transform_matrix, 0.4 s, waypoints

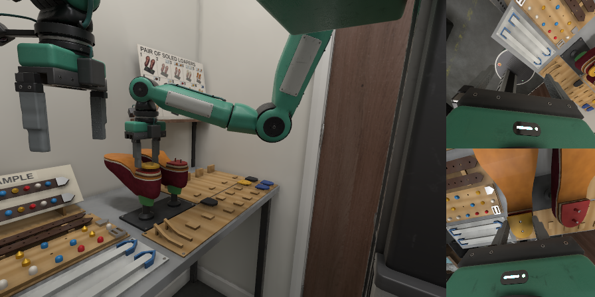R 508 -63 187, 0 0 -100, 0 -100 0, 50. L 340 193 301, 0 0 -100, 50 -86 0, 110. Base. Camera -37 343 353, 55 -82 -18, -83 -56 5
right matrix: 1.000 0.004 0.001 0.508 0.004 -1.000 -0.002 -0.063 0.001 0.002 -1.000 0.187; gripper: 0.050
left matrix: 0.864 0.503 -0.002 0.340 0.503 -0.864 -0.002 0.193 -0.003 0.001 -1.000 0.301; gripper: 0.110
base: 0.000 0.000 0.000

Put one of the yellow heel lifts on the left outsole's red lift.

right matrix: 1.000 0.004 0.001 0.508 0.004 -1.000 -0.001 -0.063 0.001 0.001 -1.000 0.178; gripper: 0.060
left matrix: 0.864 0.503 -0.001 0.340 0.503 -0.864 -0.002 0.193 -0.002 0.001 -1.000 0.301
